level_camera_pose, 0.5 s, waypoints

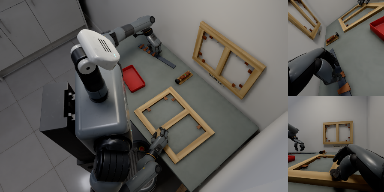R 28 1183 428, 3 57 82, 78 -52 34, 24, tips 17 27 124, 25 67 124, 6 68 124, -13 40 67. L 14 1175 1021, -1 100 -2, -78 1 63, 25, tips 17 -26 123, 25 -67 125, 6 -67 124, -13 -40 67. Base. Camera 1226, -4 87 49, 100 5 0
R507796357503557582578448534024t500500500i500500500m500500500r500500500 L504794505499600498422501563025t500500500i500500500m500500500r500500500 B500500500

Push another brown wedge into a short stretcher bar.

R507797357503558582578448534030t496493500 L503798507500600500421500561024i500500499r500500499
